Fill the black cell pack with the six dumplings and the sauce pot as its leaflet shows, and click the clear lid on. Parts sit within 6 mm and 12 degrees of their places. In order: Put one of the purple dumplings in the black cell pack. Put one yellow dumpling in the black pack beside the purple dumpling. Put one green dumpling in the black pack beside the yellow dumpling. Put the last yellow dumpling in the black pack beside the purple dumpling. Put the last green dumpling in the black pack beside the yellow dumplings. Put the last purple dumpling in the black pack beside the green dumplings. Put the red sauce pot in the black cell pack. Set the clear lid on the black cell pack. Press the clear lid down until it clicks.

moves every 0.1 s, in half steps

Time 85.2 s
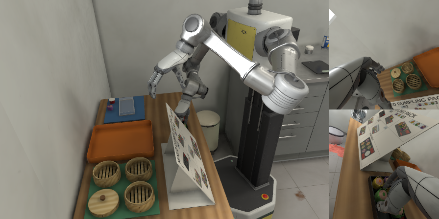C533 R513719545499600499441498419024t514522634i516577635m507548568r489547560e535676654 L495608453500600500592500538104t509510633i525388635m507387635r489387631e585598418

hold
R503496501
R503478501
R499456504
R488432508t500501500i500501500m500499503r500498503
R471420515500502500500m500499507r500497507
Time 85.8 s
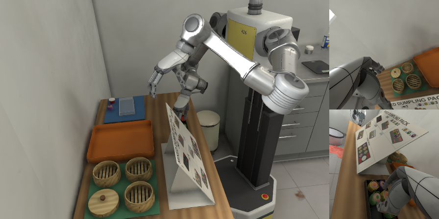C533 R511708545499600498441498419024t514522634i516577635m507548570r489546562e532674654 L495608453500600500592500538104t509510633i525388635m507387635r489387631e585598418

R443430531500506500500m500498508r500497507
R420452545500508500500m500500507r500499506e448450535
R405472551500508500500m500500505r500500504
R401484553500508500500r500500503
R401492553500510500500
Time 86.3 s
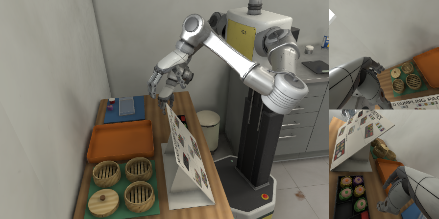C533 R489699557499600499436498423023t514523634i516578636m507547579r489544571e521663663 L495608453500600500592500538104t509510633i525388635m507387635r489387631e585598418

R402496555501510502500
R401498553501510502500
R401498553501510502500m500500501
R399498553501510502500
R401498553498510501500
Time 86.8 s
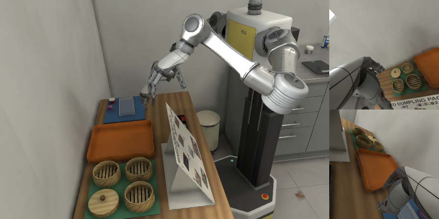C533 R462699571499600499429499429023t514523634i516578636m507547580r489544571e516652671 L495608453500600500592500538104t509510633i525388635m507387635r489387631e585598418

R401498553498510501500
R402498555501510502500
R403498552501510502500e473464500
R403496552499508503500e472466497
R401498553499508503500
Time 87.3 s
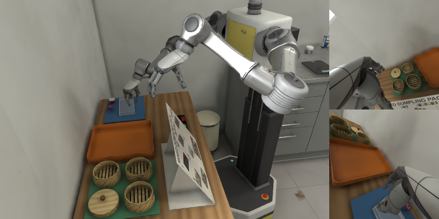C533 R436699585499600499424498435023t514523634i516578636m507547580r489544571e510642673 L495608453500600500592500538104t509510633i525388635m507387635r489387631e585597418

R401498553501510502500
R403496552501510502500
R403498552501510502500
R403502552501510502500
R405508550501510502500
